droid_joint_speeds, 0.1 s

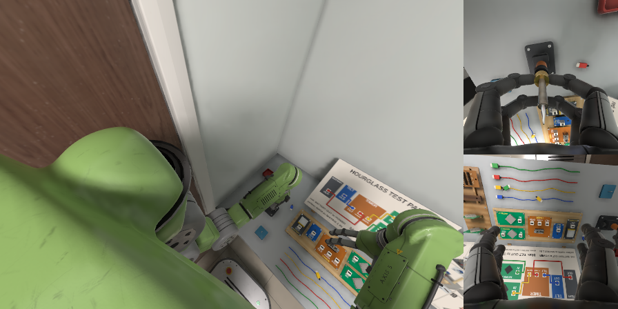R joints -1 -40 92 65 110 160 21, 416 -190 235, 0 0 -100, 0 100 0, 126, tips 18 -74 147, 18 74 147, -18 74 147, -18 -74 147. L joints -13 -10 44 70 133 130 -49, 470 106 85, 0 0 -100, 96 -26 0, 14, tips 19 16 130, 18 -14 131, -18 -6 127, -18 7 127. Torso joints 810. Base. Camera 90 51 841, 48 43 -77, 66 -75 0

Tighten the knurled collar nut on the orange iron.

[0.00, 0.00, 0.00, 0.00, 0.00, 0.00, 0.00, 0.00, 0.000, 0.000, 0.000, 0.000, 0.000, 0.000, 0.000, 0.000, 0.000, 0.000, 0.000, 0.000, 0.04, -0.28, 0.34, -0.12, 0.04, -0.09, -2.15, 1.00, 0.000, 0.000, 0.000, 0.000, 0.000, 0.000, 0.000, 0.000, 0.000, 0.000, 0.000, 0.000, 0.000, 0.000, 0.000, 0.00]
